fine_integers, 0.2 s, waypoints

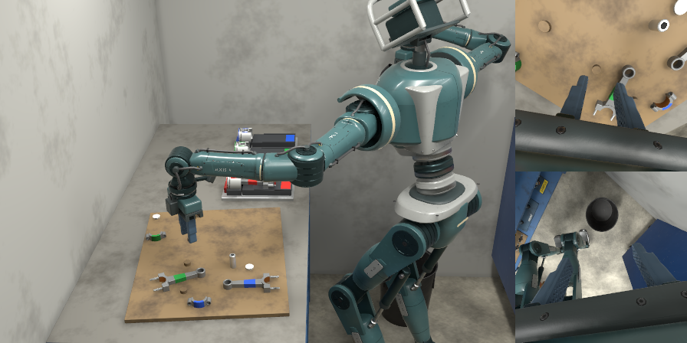R 292 -370 183, 0 -1 -100, 0 -100 1, 80. L 217 729 111, 0 -1 -100, -96 26 0, 35. Base. Camera -884 1530 1025, 63 -61 -48, -71 -71 -4
29234,-36978,18311,31362,-40,31,8016,21720,72890,11101,19037,-24923,106,3527,0,0,0

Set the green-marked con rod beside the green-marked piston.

29245,-36977,18307,31358,-39,27,8016,19628,77968,9656,17320,-26244,2,3527,-9,14,0
